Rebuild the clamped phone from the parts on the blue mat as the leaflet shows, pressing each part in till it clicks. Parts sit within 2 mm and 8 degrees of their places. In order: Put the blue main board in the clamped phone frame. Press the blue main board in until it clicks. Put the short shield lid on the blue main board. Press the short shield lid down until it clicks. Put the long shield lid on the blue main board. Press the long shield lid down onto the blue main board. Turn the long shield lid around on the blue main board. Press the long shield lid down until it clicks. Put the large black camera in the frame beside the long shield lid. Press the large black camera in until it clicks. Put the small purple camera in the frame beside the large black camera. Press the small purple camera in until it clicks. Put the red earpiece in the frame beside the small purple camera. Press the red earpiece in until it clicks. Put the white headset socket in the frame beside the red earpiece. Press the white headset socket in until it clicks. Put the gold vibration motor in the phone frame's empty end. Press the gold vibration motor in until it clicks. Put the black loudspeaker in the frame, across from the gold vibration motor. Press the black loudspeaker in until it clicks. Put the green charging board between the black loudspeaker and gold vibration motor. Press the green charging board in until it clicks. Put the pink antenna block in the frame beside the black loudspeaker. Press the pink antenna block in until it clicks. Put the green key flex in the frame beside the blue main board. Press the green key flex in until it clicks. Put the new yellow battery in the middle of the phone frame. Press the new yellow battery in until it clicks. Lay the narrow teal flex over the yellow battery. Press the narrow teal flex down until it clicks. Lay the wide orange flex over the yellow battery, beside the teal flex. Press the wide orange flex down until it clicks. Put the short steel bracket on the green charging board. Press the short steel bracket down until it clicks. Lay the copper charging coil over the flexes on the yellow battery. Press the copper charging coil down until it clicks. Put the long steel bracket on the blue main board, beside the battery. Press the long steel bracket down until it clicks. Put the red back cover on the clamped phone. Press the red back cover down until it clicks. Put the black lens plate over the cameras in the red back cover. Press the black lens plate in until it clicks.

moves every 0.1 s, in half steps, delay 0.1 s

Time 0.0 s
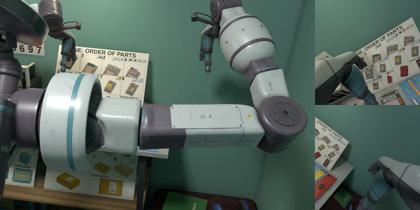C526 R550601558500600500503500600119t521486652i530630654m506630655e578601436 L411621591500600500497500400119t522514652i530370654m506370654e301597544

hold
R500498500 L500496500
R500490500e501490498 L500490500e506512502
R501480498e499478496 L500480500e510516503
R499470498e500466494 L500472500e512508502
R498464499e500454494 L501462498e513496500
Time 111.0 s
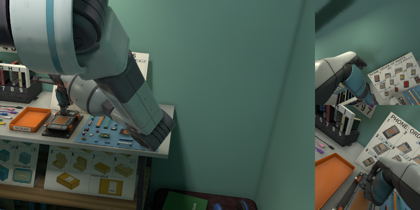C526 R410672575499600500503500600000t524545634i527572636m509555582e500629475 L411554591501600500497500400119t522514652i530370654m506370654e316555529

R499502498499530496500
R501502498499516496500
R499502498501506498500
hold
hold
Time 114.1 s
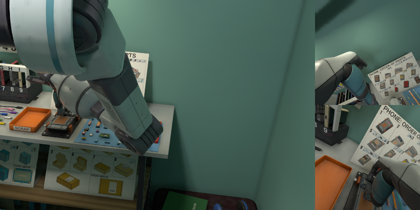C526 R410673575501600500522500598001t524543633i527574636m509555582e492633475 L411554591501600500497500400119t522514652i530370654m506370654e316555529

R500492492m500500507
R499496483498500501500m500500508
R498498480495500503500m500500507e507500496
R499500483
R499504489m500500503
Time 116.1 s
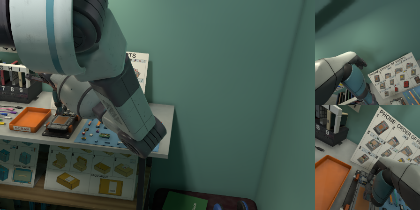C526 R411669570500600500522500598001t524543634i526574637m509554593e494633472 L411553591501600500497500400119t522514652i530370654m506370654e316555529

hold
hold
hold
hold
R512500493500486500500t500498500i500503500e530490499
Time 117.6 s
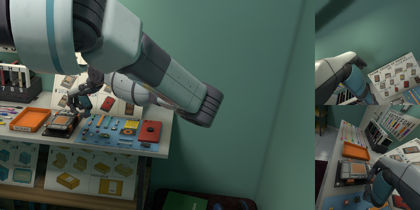C526 R430670562502600501414501552004t524541634i527576635m509554593e536602474 L411554591501600500497500400119t522514652i530370654m506370654e316555529

R538518484497444503500
R533528487498456501500
R519530491498476501500
R505522497498492501500
R501514498
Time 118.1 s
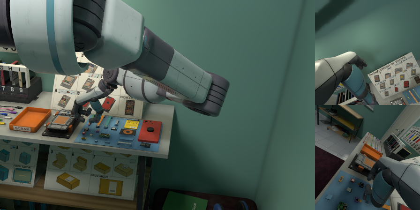C526 R437676559500600501402500522004t524541634i527576635m509554593e538599476 L411554591501600500497500400119t522514652i530370654m506370654e316555529

R500504500
hold
hold
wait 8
R500506494
R497514489
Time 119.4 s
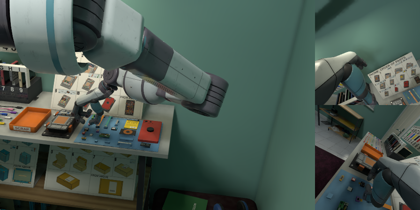C526 R437676559500600501402500522004t524541634i527576635m509554593e538599475 L411554591501600500497500400119t522514652i530370654m506370654e316555529

R497518491
R497516495
R501512498
R500510500
R500506500
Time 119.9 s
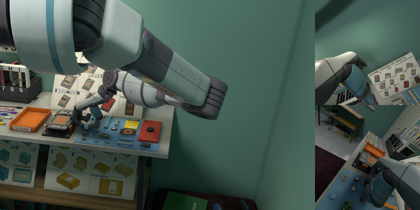C526 R437680557500600500402500522004t524541634i527576635m509554593e537601474 L411554591501600500497500400119t522514652i530370654m506370654e316555529

R500504500
hold
R500502500
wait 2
Rt500503500i500498500
Rt500506500i500495500
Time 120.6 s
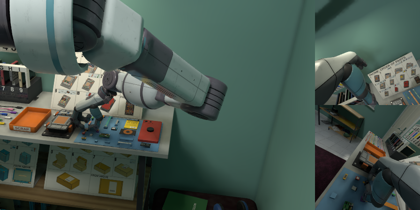C526 R436681557500600501402500522004t524541634i527576635m509554593e537601474 L411554591501600500497500400119t522514652i530370654m506370654e316555529

hold
Rt500504500i500495500
Rt501501498i501498498m500500499
Rt501503497i501496497m500500496
hold
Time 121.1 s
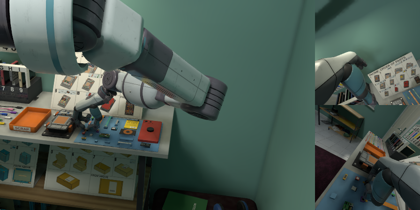C526 R436681557500600501402500522001t524543634i527574636m509554591e537601474 L411554591501600500497500400119t522514652i530370654m506370654e316555529

Rt500505498m500500496
Rm500500496
hold
Rm500500496
R500498500
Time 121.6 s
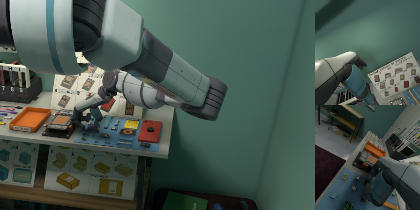C526 R436681557500600501402500522001t524543634i527574635m509555586e537601474 L411554591501600500497500400119t522514652i530370654m506370654e316555529

R500486500m500500496
R499472502
R496458505
R487452509
R467462527498498499500e478488537
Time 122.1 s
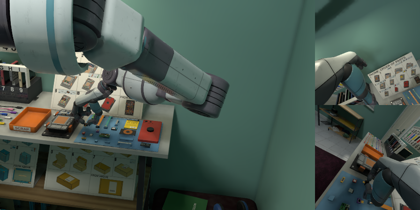C526 R436674558500600501402500522001t524543634i527574635m509555581e538600475 L411554591501600500497500400119t522514652i530370654m506370654e316555529

R444476548
R428488564
R423498568
R426500565
R433498557
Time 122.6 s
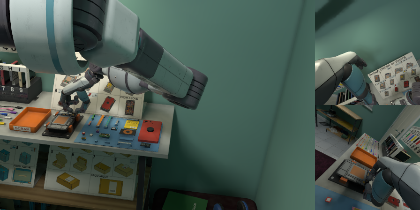C526 R417670574500600499402500521001t524543634i527574635m509555581e520601492 L411554592500600500497500400119t522514652i530370654m506370654e316555529

R444502546
R457504537
R472512525
R483514516
R493510508
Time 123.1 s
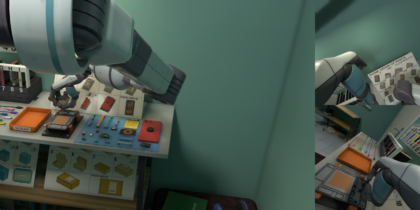C526 R407671583500600499402500521001t524543634i527574635m509555581e509602499 L411554591500600500497500400119t522514652i530370654m506370654e316555529

hold
R500498500502500501500
hold
hold
hold
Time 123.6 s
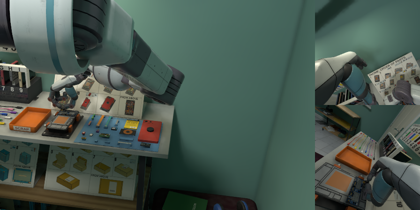C526 R407672584500600501402500521001t524543634i527574635m509555581e507602499 L411554591501600500497500400119t522514652i530370654m506370654e316555529

R500502500
R502504499
R502504499
R500504500
hold
hold
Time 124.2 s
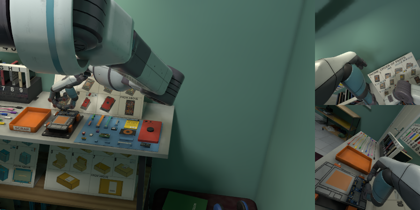C526 R407673583500600501402500521001t524543634i527574635m509555581e507603499 L411554591501600500497500400119t522514652i530370654m506370654e316555529

R500502500
hold
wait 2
Rt500502499i500498499
Rt500501500i500499500
Rt500499500i500501500
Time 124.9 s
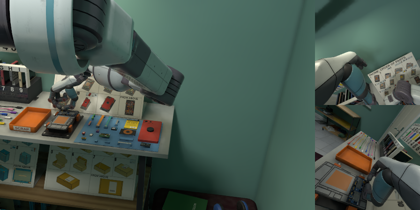C526 R407673583500600500402500521001t524543634i527574635m509555581e507603499 L411554591501600500497500400119t522514652i530370654m506370654e316555529

hold
R500500500t500498500i500502500
R500498500i500501500m500500503
R500494500m500500507
R500490500m500500508
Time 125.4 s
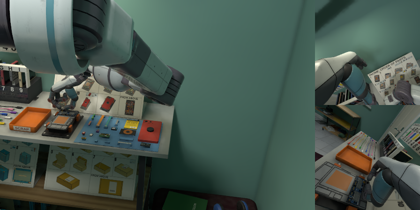C526 R407673583500600500402500521003t524542634i527576636m509554583e507603499 L411554591501600500497500400119t522514652i530370654m506370654e316555529

R504488499m500500507
R513492500m500500505e515490498
R519498499
R523500499
R517504499
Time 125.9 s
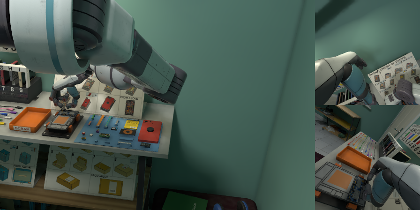C526 R409671583500600501402500521003t524541634i527576636m509554592e510601499 L411554591501600500497500400119t522514652i530370654m506370654e316555529

R506508500
R500510500
R500512500
R500516500
R501520498
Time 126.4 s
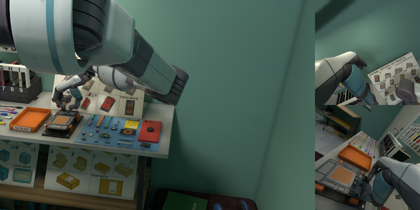C526 R411673583500600501402500521003t524541634i527575635m509554592e511602498 L411554591501600500497500400119t522514652i530370654m506370654e316555529

R502520499
hold
R503512497i499503503
R505504497i499503504
R504494499i499503504
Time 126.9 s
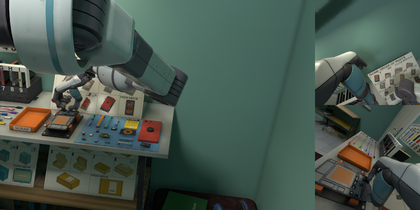C526 R411673583499600501402499521002t524541634i527574633m509554592e510602497 L411554591501600500497500400119t522514652i530370654m506370654e316555529

R502484501i499503504
R501478504
R501478509i500500499
R502488507i500499498
R499496504
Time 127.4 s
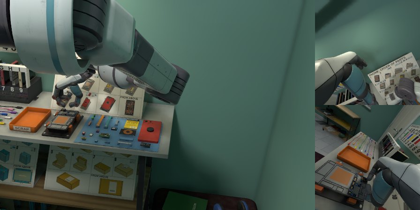C526 R412669584500600501402500521004t524541634i526577637m509554593e511600498 L411553591501600500497500400119t522514652i530370654m506370654e316555529

Ri500499499
R500500500
hold
hold
hold
R509500492500492500500t500501499i500499499
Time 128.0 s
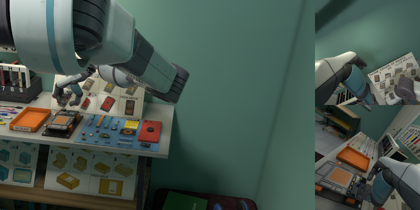C526 R412668585500600501402500521003t524541634i526576635m509554593e511600499 L411554591501600500497500400119t522514652i530370654m506370654e316555529

R520502483500482500500t501504498i501497499m500500497
R533502473500466500500t500501499i500499500m499500500
R542500465500452500500t500502499i500498499m500500498
R548500458500434500500t500499501i500501501m500500502e506482508
R551502455498422499500e497478518
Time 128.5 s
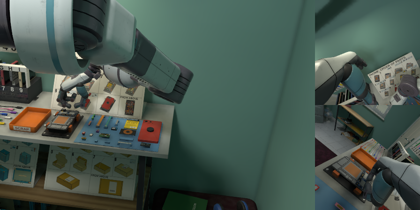C526 R419669578500600502400500491000t524543632i527574634m508554591e514600497 L411554591501600500497500400119t522514652i530370654m506370654e316555529

R551500457499416498500i500501501
R549502456497414497500
R549500456497412497500
R552500453497414497500
R557502450497418497500e500476515
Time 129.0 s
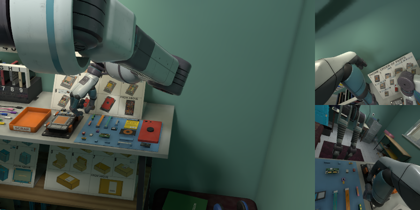C526 R434669564498600502443501418001t524543633i527574636m509554593e513594502 L411554592501600500497500400119t522514652i530370654m506370654e316555529

R557506450497426497500e510476509
R548520460497446495500
R534532471497466495500
R517534484499482498500
R506526495
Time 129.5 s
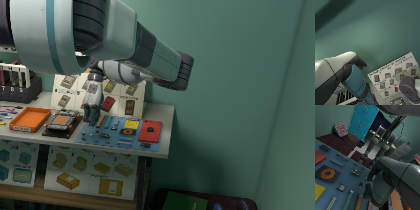C526 R445674555499600501483501402001t524543633i527575636m509554593e515592502 L411554591501600500497500400119t522514652i530370654m506370654e316555529

R500514500
hold
R500500500
hold
hold
R505508497
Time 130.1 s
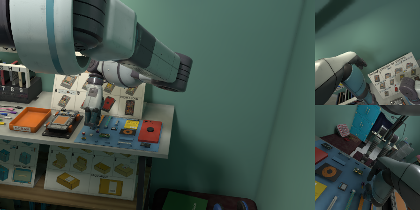C526 R445676554499600501484501401001t524543633i527575636m509554593e514593502 L411554591501600500497500400119t522514652i530370654m506370654e316555529

R508514494498502499500
R508518494
R505516497
R502514499
R500510500
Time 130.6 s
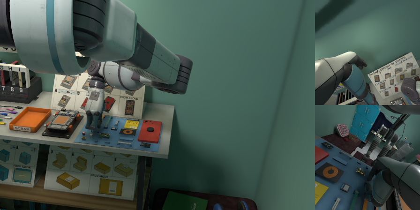C526 R447680554500600500483500401001t524543633i527575636m509554593e514594501 L411554591501600500497500400119t522514652i530370654m506370654e316555529

R500508500
hold
R500502500
R500502500
hold
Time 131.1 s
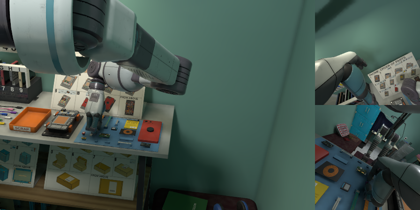C526 R447681554500600500483500401001t524543633i527575636m509554593e514595501 L411554591501600500497500400119t522514652i530370654m506370654e316555529

Rt500499500
Rt500502500i500498500
Rt500505500i500495500
hold
Rt500504500i501495500
Rt500500499i500498499
Rt501503498i501496498m500500497
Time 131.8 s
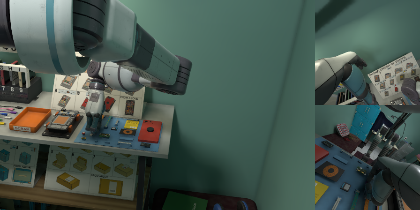C526 R447681553500600500483500401000t524545634i527572636m509554593e514595500 L411554591501600500497500400119t522514652i530370654m506370654e316555529

Ri501497497m500499496
Rt501505498i501496498
Rt500504498m500500496
hold
Rm500500496
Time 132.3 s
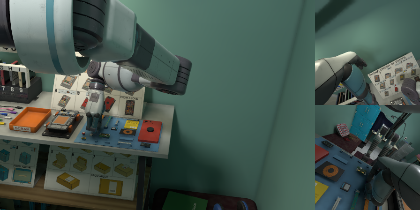C526 R447681553500600500483500401000t524545633i527571636m509554587e514595500 L411554591501600500497500400119t522514652i530370654m506370654e316555529

R500498500m500500496
R500488500
R499474502m500501497
R497460503500504500500
R492454506500514500500
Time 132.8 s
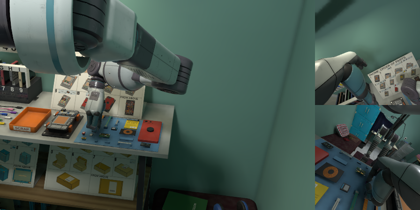C526 R447679554500600500483500401000t524545633i527571636m509554583e515594501 L411554591501600500497500400119t522514652i530370654m506370654e316555529

R478460518499540502500e511490499
R465472531499564502500
R464486535500578500500
R466498529499584502500
R471500527501584502500e531518466
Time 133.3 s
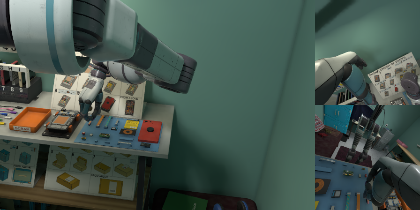C526 R439670560501600500437501422000t524545633i527571636m509555582e519595498 L411554592501600500497500400119t522514652i530370654m506370654e316555529

R473500525501584502500e538512464
R476500524501584502500
R475502522503584503500
R477500522504584501500
R477500522503582503500
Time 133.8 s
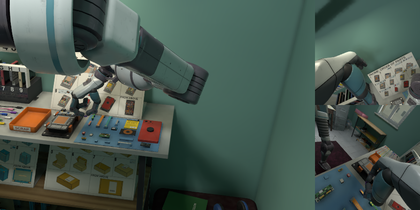C526 R433670566501600499402501482000t524545633i527571636m509555582e526597490 L411554591501600500497500400119t522514652i530370654m506370654e316555529

R477500520503580503500e520528456
R476502516504580501500e495566442
R476500516504580501500e468596434
R478502516504582501500e459588444
R478502518504582499500e451570462
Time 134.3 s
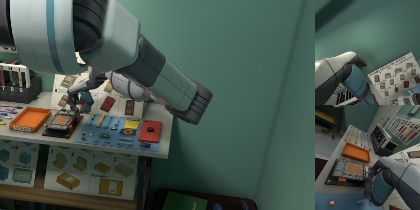C526 R426669571500600499416501554000t524545633i527571636m509555582e526610478 L411554591501600500497500400119t522514652i530370654m506370654e316555529

R473500519503582497500
R469502520503584497500
R466502521503584497500
R464504522503580497500
R462508522503574497500
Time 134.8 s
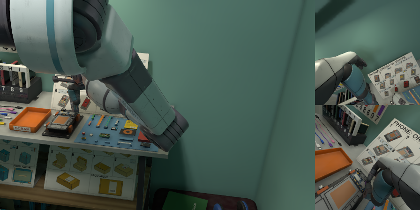C526 R419669577499600498478501597000t524545633i527571636m509555582e507628472 L411554591500600500497500400119t522514652i530370654m506370654e316555529

R468512517503556497500
R478516512502532494500
R490512505501514496500
hold
hold
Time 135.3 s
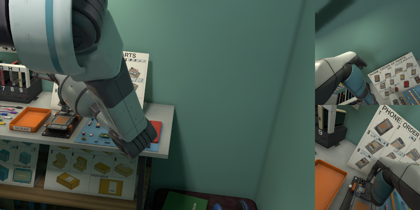C526 R412672581499600499520501598000t524545633i527571636m509555582e487635473 L411554591501600500497500400119t522514652i530370654m506370654e316555529

R498500499501500498500
hold
hold
hold
hold
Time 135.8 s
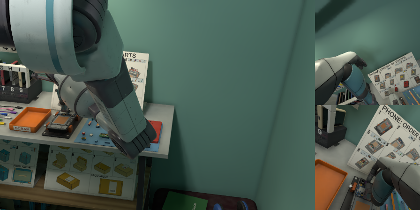C526 R412672581500600500520500598000t524545633i527571636m509555582e487635473 L411554591501600500497500400119t522514652i530370654m506370654e316555529

R501502502500502500500
hold
R501504502500502500500
R502504501
hold
